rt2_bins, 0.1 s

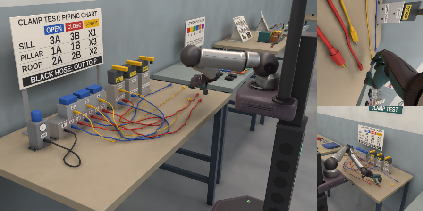R 488 -257 40, 11 -73 -67, 99 15 0, 12, tips 17 28 106, 17 66 108, 7 44 74, -10 41 66, -22 39 60. Base. Camera -214 1517 671, 45 -82 -37, -87 -49 2

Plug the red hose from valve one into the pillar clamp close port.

0 128 128 123 128 128 127 223 128 128 128 128 128 128 128 128 128 128 128 128 128 128 128 128 128 128
